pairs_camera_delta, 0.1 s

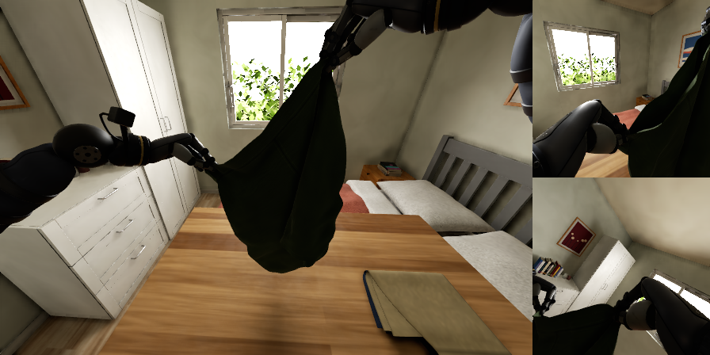R 112 -210 327, -50 42 75, -50 -85 15, 0, tips 16 40 126, 22 52 126, 8 52 126, -12 47 121, -28 49 109. L -136 -29 443, 70 55 45, -18 75 -63, 0, tips 14 -43 124, 21 -50 126, 3 -50 125, -13 -47 122, -28 -49 109. Base. Head 3 29. Camera 668, 0 -88 -48

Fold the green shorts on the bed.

R: position x=+8 y=+9 z=+3 rotation rx=-1.0 ry=+5.7 rz=+3.1 thumb thumb_x=+5 thumb_y=+44 thumb_z=-25 index index_x=-3 index_y=-26 index_z=-13 middle middle_x=-4 middle_y=-14 middle_z=-7 ring ring_x=+0 ring_y=+0 ring_z=+0 little little_x=+0 little_y=+0 little_z=+0 | L: position x=-10 y=-16 z=-6 rotation rx=+3.5 ry=-5.0 rz=+2.9 thumb thumb_x=+7 thumb_y=-38 thumb_z=-23 index index_x=-3 index_y=+24 index_z=-12 middle middle_x=+2 middle_y=+9 middle_z=-5 ring ring_x=+0 ring_y=+0 ring_z=+0 little little_x=+0 little_y=+0 little_z=+0 | base forward=+0 left=+0 turn_left=+0.0
